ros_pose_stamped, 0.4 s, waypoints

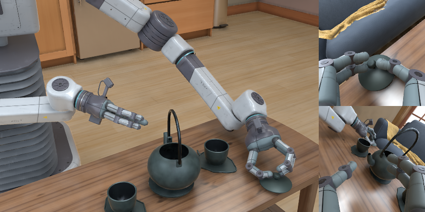R 495 369 573, 62 75 -23, 73 -45 51, 58, tips 0 -38 145, 12 37 147, -12 37 147. L 740 637 488, 91 -24 -34, -37 -83 -41, 12, tips 0 16 130, 12 -13 130, -12 -14 131. Camera 1283 122 1055, -82 32 -47, 37 93 -2
right_pose: {position: {x: 0.4949, y: 0.3687, z: 0.5727}, orientation: {x: -0.592, y: -0.516, z: -0.611, w: 0.099}}
right_gripper: {position: 0.0583}
right_thumb: {thumb_x: 0.0000, thumb_y: -0.0381, thumb_z: 0.1454}
right_index: {index_x: 0.0115, index_y: 0.0373, index_z: 0.1466}
right_middle: {middle_x: -0.0115, middle_y: 0.0373, middle_z: 0.1466}
left_pose: {position: {x: 0.7396, y: 0.6371, z: 0.4881}, orientation: {x: -0.766, y: 0.285, z: -0.574, w: 0.055}}
left_gripper: {position: 0.0120}
left_thumb: {thumb_x: 0.0000, thumb_y: 0.0159, thumb_z: 0.1297}
left_index: {index_x: 0.0115, index_y: -0.0128, index_z: 0.1304}
left_middle: {middle_x: -0.0115, middle_y: -0.0136, middle_z: 0.1306}

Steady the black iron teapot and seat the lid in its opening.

right_pose: {position: {x: 0.4948, y: 0.3681, z: 0.5716}, orientation: {x: -0.592, y: -0.516, z: -0.612, w: 0.099}}
right_thumb: {thumb_x: 0.0000, thumb_y: -0.0379, thumb_z: 0.1453}
right_index: {index_x: 0.0115, index_y: 0.0363, index_z: 0.1468}
right_middle: {middle_x: -0.0115, middle_y: 0.0363, middle_z: 0.1468}
left_pose: {position: {x: 0.7392, y: 0.6378, z: 0.4876}, orientation: {x: -0.766, y: 0.284, z: -0.573, w: 0.056}}
left_gripper: {position: 0.0075}
left_thumb: {thumb_x: 0.0000, thumb_y: 0.0144, thumb_z: 0.1299}
left_index: {index_x: 0.0115, index_y: -0.0050, index_z: 0.1304}
left_middle: {middle_x: -0.0115, middle_y: -0.0164, middle_z: 0.1305}
